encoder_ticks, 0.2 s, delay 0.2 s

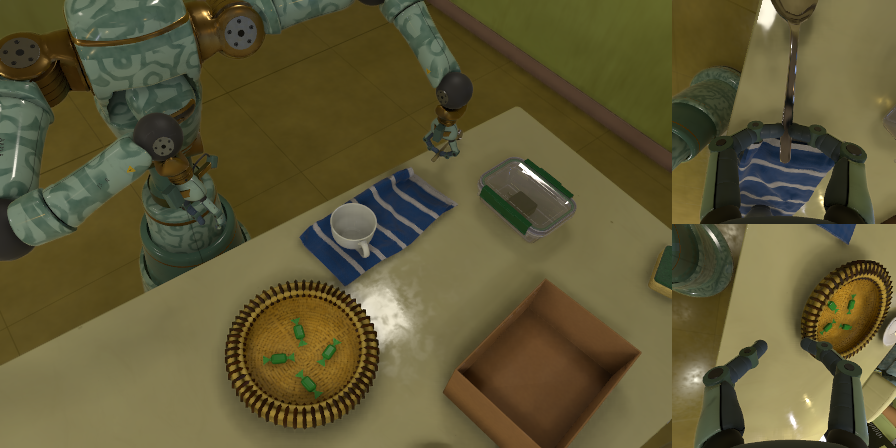R joints 78 25 -68 126 69 -100 58, 330 13 171, 27 19 -94, 77 55 33, 26, tips 0 -19 96, 0 18 96. L joints 19 100 -48 86 -77 59 16, 256 516 45, 0 0 -100, 87 49 0, 2, tips 0 8 85, 0 -5 84. Torso joints 400. Camera 889 -52 902, -52 28 -81, 43 90 4
2931,2331,1269,3485,2829,907,2705,26,0,-19,96,0,18,96,2265,3186,1504,3026,1177,2717,2228,2,0,8,85,0,-5,84,400

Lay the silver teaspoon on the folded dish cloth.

2931,2331,1269,3484,2829,907,2705,26,0,-19,96,0,18,96,2279,3223,1516,3046,1201,2745,2225,0,0,4,82,0,-1,82,400
